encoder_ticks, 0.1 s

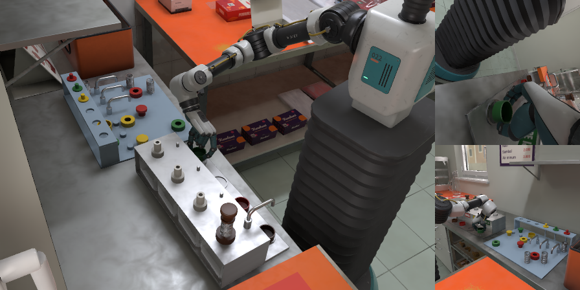R joints -5 56 99 98 -78 -114, 363 -371 851, 38 13 -91, -31 95 1, 44, tips 15 18 124, 24 76 125, 6 76 125, -11 42 56, -22 42 51. Torso joints 395. Base. Camera 1085 408 1834, -54 -52 -67, -74 67 7
1993,2683,3170,3158,1162,748,44,15,18,124,24,76,125,6,76,125,-11,42,56,-22,42,51,395,0,0,2048

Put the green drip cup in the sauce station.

2002,2670,3161,3144,1149,749,29,16,30,122,23,69,124,6,70,124,-11,42,56,-22,42,51,395,0,0,2048
